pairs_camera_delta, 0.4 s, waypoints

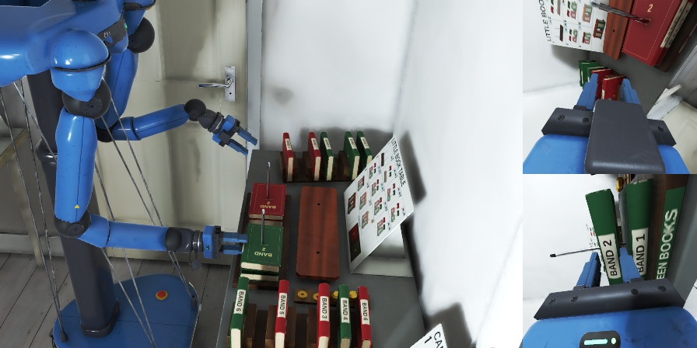R -53 215 1676, 100 6 -6, -1 82 57, 36. L -42 -96 1891, 80 53 28, -59 63 50, 43. Base. Camera 1209, 2 -82 -57

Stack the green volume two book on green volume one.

R: position x=-26 y=-3 z=-1 rotation rx=+0.2 ry=-0.2 rz=+0.4 grip=+6 | L: position x=-1 y=+0 z=+0 | base forward=+0 left=+0 turn_left=+0.0
